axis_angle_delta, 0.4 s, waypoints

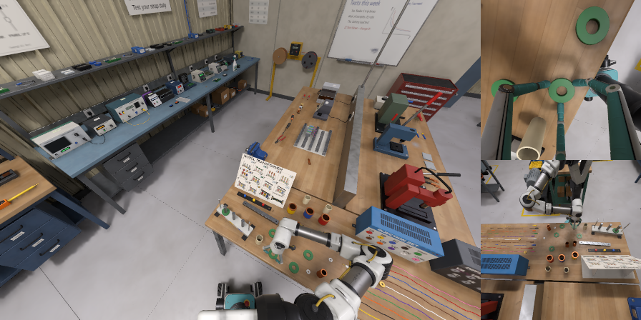R 310 -216 11, 0 0 -100, -77 64 0, 54, tips 0 -32 199, 30 17 199, -30 17 199. Base. Camera 55 -11 1136, 68 -1 -73, -2 -100 0

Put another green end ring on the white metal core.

position: 0.1 0.0 0.4; rotation: -0.75 -0.66 0.09 0.1; gripper: 3.8; thumb: 0.0 0.6 -0.1; index: -1.0 -0.5 -0.1; middle: 1.0 -0.5 -0.1
base: 0.0 0.0 0.0
